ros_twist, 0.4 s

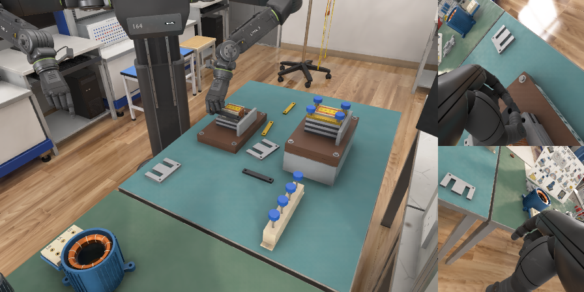R 453 -290 181, 0 0 -100, 93 37 0, 47, tips 12 -1 104, 13 79 105, 5 36 62, -9 33 56, -18 33 49. L 419 154 82, -3 12 -99, -71 70 10, 5, tips 15 -26 91, 15 -50 92, 5 -38 53, -9 -36 47, -18 -35 43. Base. Camera 1341 -30 617, -80 16 -58, 22 97 -3

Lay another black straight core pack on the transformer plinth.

right_twist: {linear: {x: 0.000, y: 0.000, z: 0.000}, angular: {x: 0.00, y: 0.00, z: 0.00}}
right_gripper: {position: 0.047}
right_thumb: {thumb_x: 0.000, thumb_y: 0.000, thumb_z: 0.000}
right_index: {index_x: 0.000, index_y: 0.000, index_z: 0.000}
right_middle: {middle_x: 0.000, middle_y: 0.000, middle_z: 0.000}
right_ring: {ring_x: 0.000, ring_y: 0.000, ring_z: 0.000}
right_little: {little_x: 0.000, little_y: 0.000, little_z: 0.000}
left_twist: {linear: {x: 0.001, y: 0.007, z: -0.022}, angular: {x: 0.01, y: -0.01, z: 0.00}}
left_gripper: {position: 0.000}
left_thumb: {thumb_x: 0.000, thumb_y: 0.000, thumb_z: 0.000}
left_index: {index_x: 0.000, index_y: 0.000, index_z: 0.000}
left_middle: {middle_x: 0.000, middle_y: 0.000, middle_z: 0.000}
left_ring: {ring_x: 0.000, ring_y: 0.000, ring_z: 0.000}
left_little: {little_x: 0.000, little_y: 0.000, little_z: 0.000}
cmd_vel: {linear: {x: 0.000, y: 0.000}, angular: {z: 0.000}}
